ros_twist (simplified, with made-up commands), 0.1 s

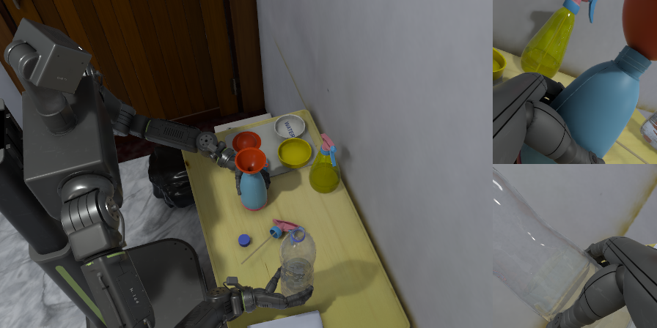R 478 -323 816, 86 52 -1, 52 -86 0, 76, tips 12 -2 105, 17 87 104, 3 86 106, -11 86 103, -24 86 87. L 454 -2 774, -1 -96 -26, -100 2 0, 70, tips 13 3 105, 18 -79 106, 3 -79 105, -10 -80 102, -23 -78 91. Base. Camera 316 -849 2083, 9 58 -81, 96 -26 -8

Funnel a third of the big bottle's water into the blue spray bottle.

right_twist: {linear: {x: 0.004, y: 0.003, z: 0.006}, angular: {x: 0.00, y: 0.00, z: 0.00}}
right_gripper: {position: 0.061}
right_thumb: {thumb_x: 0.000, thumb_y: 0.000, thumb_z: 0.000}
right_index: {index_x: 0.000, index_y: 0.000, index_z: 0.000}
right_middle: {middle_x: 0.000, middle_y: 0.000, middle_z: 0.000}
right_ring: {ring_x: 0.000, ring_y: 0.000, ring_z: 0.000}
right_little: {little_x: 0.000, little_y: 0.000, little_z: 0.000}
left_twist: {linear: {x: 0.000, y: 0.000, z: 0.000}, angular: {x: 0.00, y: 0.00, z: 0.00}}
left_gripper: {position: 0.055}
left_thumb: {thumb_x: 0.000, thumb_y: 0.000, thumb_z: 0.000}
left_index: {index_x: 0.000, index_y: 0.000, index_z: 0.000}
left_middle: {middle_x: 0.000, middle_y: 0.000, middle_z: 0.000}
left_ring: {ring_x: 0.000, ring_y: 0.000, ring_z: 0.000}
left_little: {little_x: 0.000, little_y: 0.000, little_z: 0.000}
cmd_vel: {linear: {x: 0.000, y: 0.000}, angular: {z: 0.00}}
